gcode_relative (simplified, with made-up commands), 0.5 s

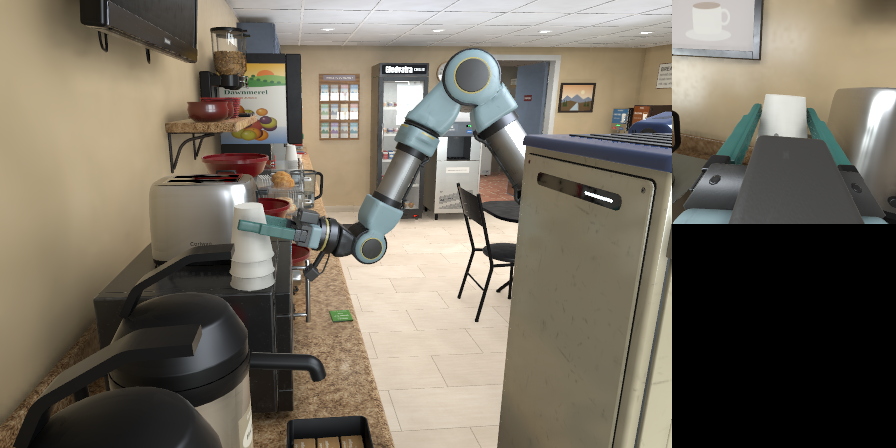R 776 -191 1295, 95 19 26, 20 -98 0, 66. Camera 681 650 1502, -8 -96 -25, -100 9 0

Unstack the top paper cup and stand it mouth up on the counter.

G91 G1 X-0.2 Y0.0 Z8.2 A0.0 B0.0 C0.0 S62.6
